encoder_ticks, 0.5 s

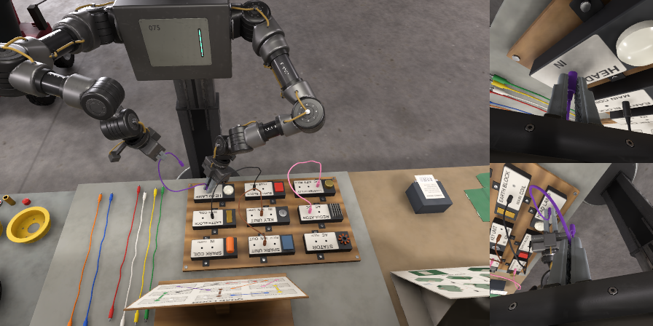R joints 103 19 -104 104 -63 26 44, 449 -58 306, -26 26 -93, -70 -71 0, 2. L joints 67 28 -111 113 -32 -41 97, 425 66 66, 29 -40 -87, 81 58 1, 11. Torso joints 904. Base. Camera 1060 174 1032, -61 3 -79, 5 100 0
3222,2261,864,3226,1337,2348,2543,2,2807,2369,785,3336,1679,1583,3150,11,904,0,0,2048

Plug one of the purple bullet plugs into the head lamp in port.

3223,2262,865,3227,1337,2348,2544,0,2816,2365,789,3344,1653,1585,3175,0,904,0,0,2048
